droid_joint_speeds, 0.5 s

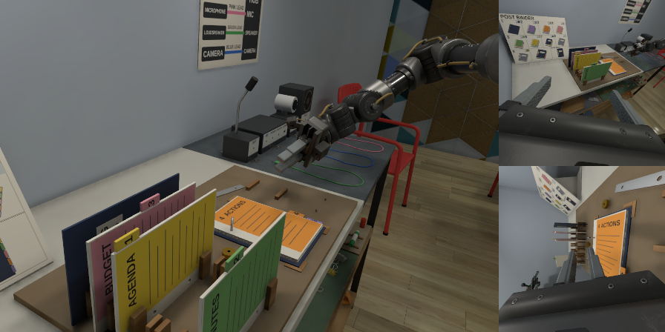R joints 66 80 -103 115 6 16 -46, 489 -312 129, 54 78 -32, 11 -44 -89, 22. L joints -33 61 71 140 -60 27 -97, 356 377 308, 62 -70 -37, -77 -64 -7, 110. Torso joints 732. Base. Camera 448 435 419, 14 -91 -38, -98 -19 9

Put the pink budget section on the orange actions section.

[0.56, -0.22, 0.03, 0.04, -0.68, -0.06, -0.21, 0.80, 0.00, 0.00, 0.01, 0.00, 0.00, 0.00, 0.01, 0.00, -0.002, 0.000, 0.000, 0.000]
